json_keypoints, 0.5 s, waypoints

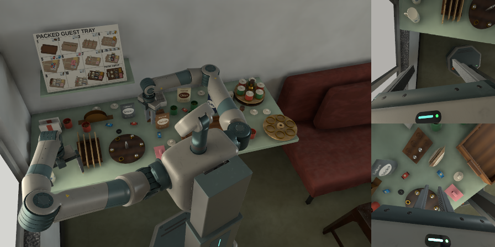R 565 -37 150, 0 0 -100, -95 -32 0, 30. L 345 494 290, 0 0 -100, 0 -100 0, 128. Base. Camera -576 509 1558, 54 -38 -75, -54 -84 4
{"right": {"points": [565.0, -37.3, 269.7, 589.1, -28.7, 149.8, 541.3, -44.9, 149.6]}, "left": {"points": [344.9, 494.6, 410.0, 344.7, 420.3, 290.2, 344.7, 568.3, 289.9]}, "base": [0.0, 0.0, 0.000]}

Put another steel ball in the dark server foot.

{"right": {"points": [666.1, -123.8, 250.9, 690.9, -116.9, 131.0, 642.3, -130.4, 130.8]}, "left": {"points": [344.7, 494.3, 410.1, 344.7, 420.2, 290.2, 344.6, 568.2, 290.0]}, "base": [0.0, -0.1, 0.000]}
